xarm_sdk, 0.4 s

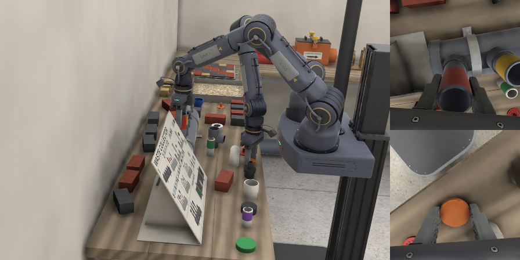R 281 4 19, 0 -1 -100, 50 87 0, 42. L 560 83 192, 1 0 -100, -25 -97 0, 39. Base. Camera 415 1753 859, 5 -92 -38, -100 -7 5
right.set_servo_cartesian([280.6, 4.5, 18.7, -179.8, 0.2, 150.1])
right.set_gripper_position(322)
left.set_servo_cartesian([560.0, 82.8, 191.9, 180.0, -0.9, -14.6])
left.set_gripper_position(300)
base.move(0.0, 0.0, 0.0)

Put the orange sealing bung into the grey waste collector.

right.set_servo_cartesian([279.9, 4.4, 19.1, -179.8, 0.2, 150.1])
right.set_gripper_position(237)
left.set_servo_cartesian([560.1, 82.9, 194.0, 179.8, -0.3, -15.2])
left.set_gripper_position(403)
base.move(0.0, 0.1, 0.0)
